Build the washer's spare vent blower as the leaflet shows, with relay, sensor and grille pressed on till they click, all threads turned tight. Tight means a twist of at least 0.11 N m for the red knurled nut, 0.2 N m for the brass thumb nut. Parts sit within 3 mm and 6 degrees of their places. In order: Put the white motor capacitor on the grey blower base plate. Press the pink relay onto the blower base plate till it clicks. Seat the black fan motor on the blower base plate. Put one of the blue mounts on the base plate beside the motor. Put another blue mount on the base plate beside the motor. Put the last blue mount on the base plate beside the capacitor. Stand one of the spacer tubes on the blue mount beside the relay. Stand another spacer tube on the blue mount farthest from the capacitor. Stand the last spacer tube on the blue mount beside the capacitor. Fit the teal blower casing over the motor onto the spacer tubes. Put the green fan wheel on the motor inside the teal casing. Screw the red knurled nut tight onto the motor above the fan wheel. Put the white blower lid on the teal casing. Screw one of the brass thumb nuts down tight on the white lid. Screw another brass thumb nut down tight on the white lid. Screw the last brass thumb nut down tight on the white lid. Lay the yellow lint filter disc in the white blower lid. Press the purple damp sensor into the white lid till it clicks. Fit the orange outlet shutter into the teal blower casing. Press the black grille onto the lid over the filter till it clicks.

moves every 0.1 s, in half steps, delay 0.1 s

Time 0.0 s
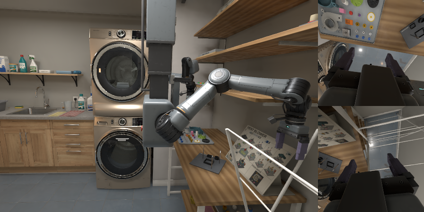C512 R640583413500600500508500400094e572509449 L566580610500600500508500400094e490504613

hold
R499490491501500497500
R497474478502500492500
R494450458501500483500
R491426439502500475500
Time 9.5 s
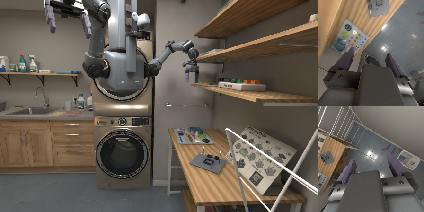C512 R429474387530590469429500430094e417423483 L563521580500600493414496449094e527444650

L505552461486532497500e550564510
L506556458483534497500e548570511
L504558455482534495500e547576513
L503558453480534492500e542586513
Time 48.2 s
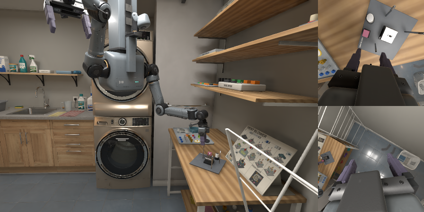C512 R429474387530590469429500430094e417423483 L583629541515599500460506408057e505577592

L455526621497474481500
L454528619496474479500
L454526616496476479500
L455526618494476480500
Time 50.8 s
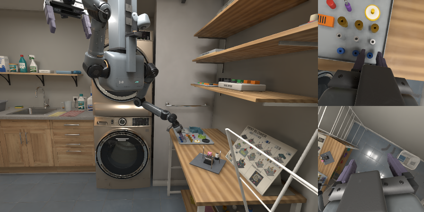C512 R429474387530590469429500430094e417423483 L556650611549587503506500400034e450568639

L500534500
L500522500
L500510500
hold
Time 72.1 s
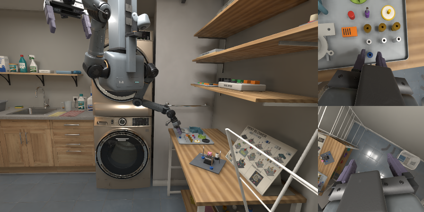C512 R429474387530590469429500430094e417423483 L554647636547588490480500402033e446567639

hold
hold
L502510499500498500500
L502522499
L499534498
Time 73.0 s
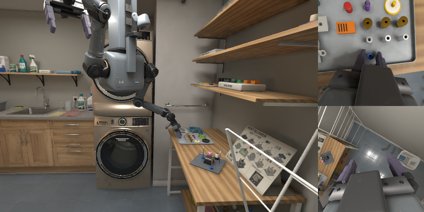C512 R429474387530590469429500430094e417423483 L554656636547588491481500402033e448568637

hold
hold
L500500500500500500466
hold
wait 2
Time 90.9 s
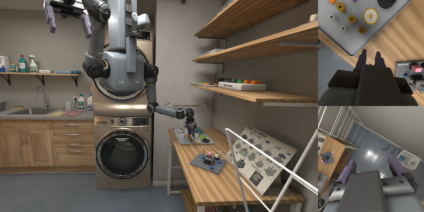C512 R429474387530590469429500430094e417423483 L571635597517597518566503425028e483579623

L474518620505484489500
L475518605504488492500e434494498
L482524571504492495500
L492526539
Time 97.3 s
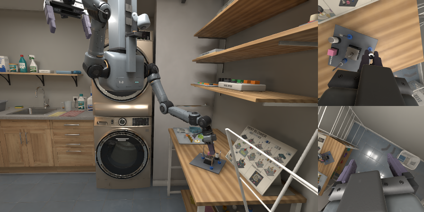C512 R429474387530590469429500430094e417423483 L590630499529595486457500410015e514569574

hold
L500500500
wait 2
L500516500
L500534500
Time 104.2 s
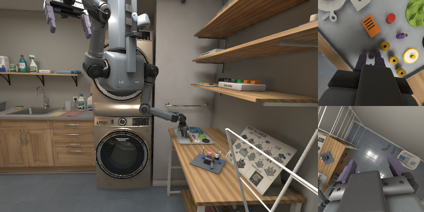C512 R429474387530590469429500430094e417423483 L564655637521595525575500434027e466580613

hold
hold
hold
L500488500
L501468497
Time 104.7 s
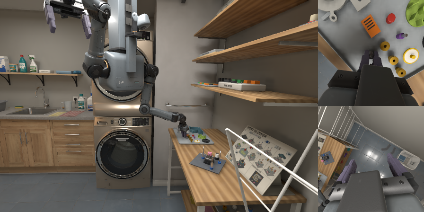C512 R429474387530590469429500430094e417423483 L564655637521595525575500434015e465580613

L508456480500502500500
L521458448498508501500
L535464415499516503500
L544470392499528506500
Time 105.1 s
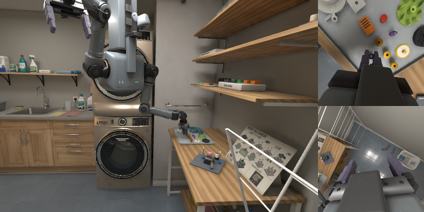C512 R429474387530590469429500430094e417423483 L566647631522595524573500432015e466580616

L546476381497538507500
L548478376496544505500
L548478376495544503500
L549476377495544503500
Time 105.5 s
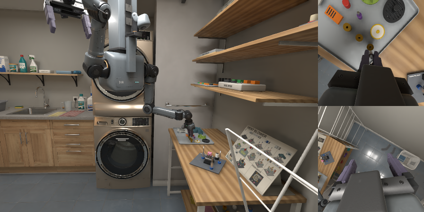C512 R429474387530590469429500430094e417423483 L575642606523596517553502415015e476581618

L548476376497546502500
L548476376498546501500
L548476376497544499500
L550474376496544498500
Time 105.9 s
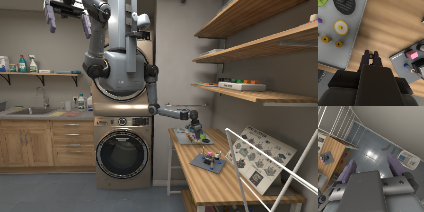C512 R429474387530590469429500430094e417423483 L586637579525597506521501402015e489581610

L549476377498544497500
L546476377498546497500
L546476377497544495500
L546476377498544494500
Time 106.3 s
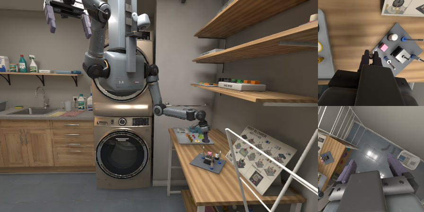C512 R429474387530590469429500430094e417423483 L596631552528596496487499401015e502579597

L546476381498538494500
L545476389498528494500
L534488410499518496500
L520504444
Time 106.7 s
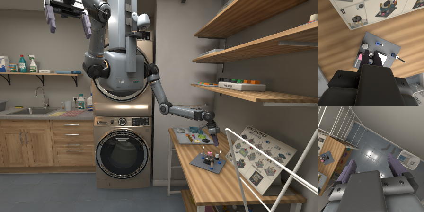C512 R429474387530590469429500430094e417423483 L606626525529595487460500408015e515572583

L510512475
L502510492
hold
hold
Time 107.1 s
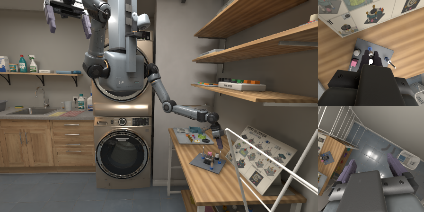C512 R429474387530590469429500430094e417423483 L609627517530594486457500410015e520568578

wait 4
L500502500
L502504499
L502508499
L500508500
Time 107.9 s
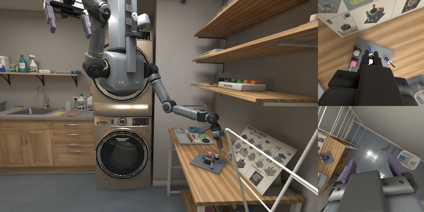C512 R429474387530590469429500430094e417423483 L609628517530595486458500409015e520567578

L500508500
L500508500
L500506500
hold
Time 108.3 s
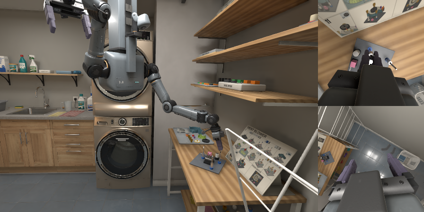C512 R429474387530590469429500430094e417423483 L609630517530594486458500409015e520567578

hold
hold
L500516500
L500532500
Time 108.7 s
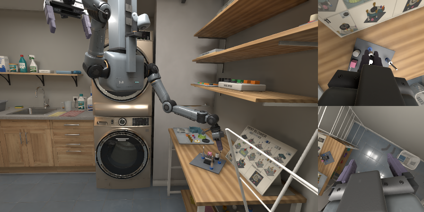C512 R429474387530590469429500430094e417423483 L609631517530594486458500409015e520567578

L500546500
L500552500
L500556500
L500556500
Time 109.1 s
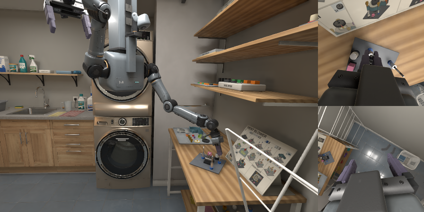C512 R429474387530590469429500430094e417423483 L609643517530595486458500409015e522565575

L500546500
L500536500
L500518500
L500504500
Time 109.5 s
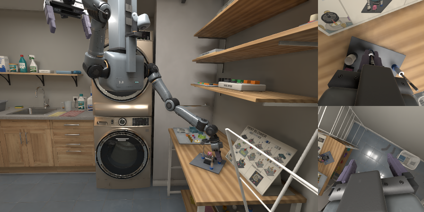C512 R429474387530590469429500430094e417423483 L609651517530595486458500409015e525562573

hold
hold
L500500500500502500510
L500500500500502500508
hold
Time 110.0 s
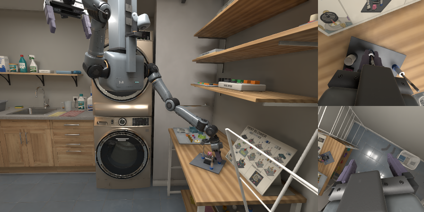C512 R429474387530590469429500430094e417423483 L609651517530595486457500410015e525562573

hold
hold
hold
L500496500
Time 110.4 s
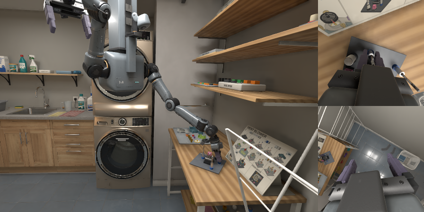C512 R429474387530590469429500430094e417423483 L609651517530595486457500410023e525562573

L502478499
L500454500498498501500
L500418500498494501500
L499396506497490502500
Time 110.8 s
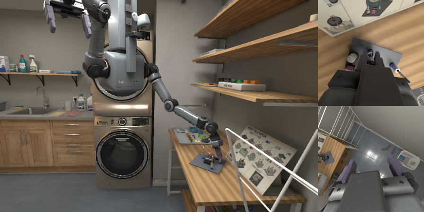C512 R429474387530590469429500430094e417423483 L609643518529595486458499409023e523564575

L496408524495482503500
L493438555493474504500
L487476590490466507500
L484502618486458507500
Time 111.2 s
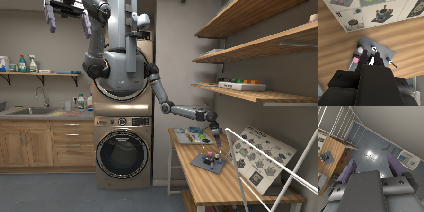C512 R429473387530590469429500430094e417423483 L608626525529594486472494404023e516570580

L482514634486452507500
L482514634486450507500
L484514632486452507500
L481516635486452507500
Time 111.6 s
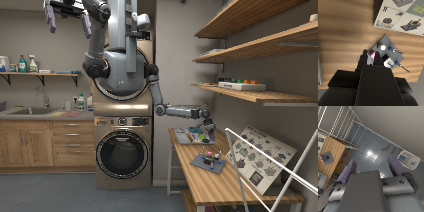C512 R429473387530590469429500430094e417423483 L605628554529594485508482402023e503577588

L482514634486450507500
L484514632487450509500
L482514634489452512500
L480514633491452515500
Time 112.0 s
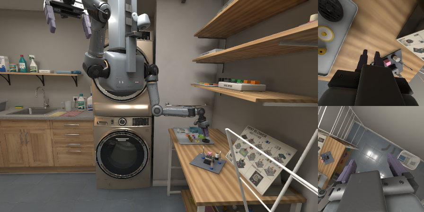C512 R429474387530590469429500430094e417423483 L601631584529595486544473414023e495579588

L481514635493450519500
L481514635495450518500
L482512634497450517500
L480514633497450517500
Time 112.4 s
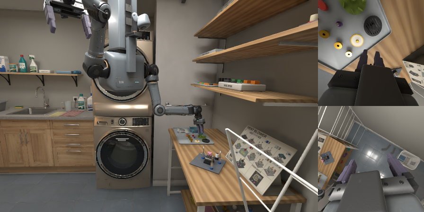C512 R429474387530590469429500430094e417423483 L596634613521597490576477439023e498579591

L481514635497450517500
L480514633499450517500
L480512633501450516500
L479512636502450513500
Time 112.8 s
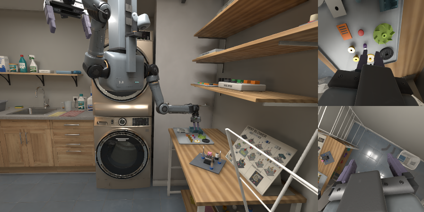C512 R429474387530590469429500430094e417423483 L592638646511599494597488477023e508577606

L479512636502452513500
L480512633504458514500
L482512626505470511500
L483512612504480507500
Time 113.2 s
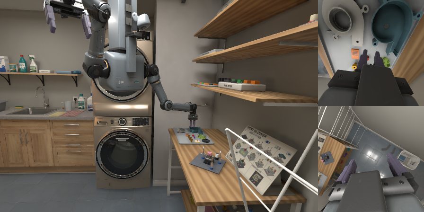C512 R429474387530590469429500430094e417423483 L588640672503600498600497506023e515573618

L488518577502490503500
L494524542
L498518516
hold
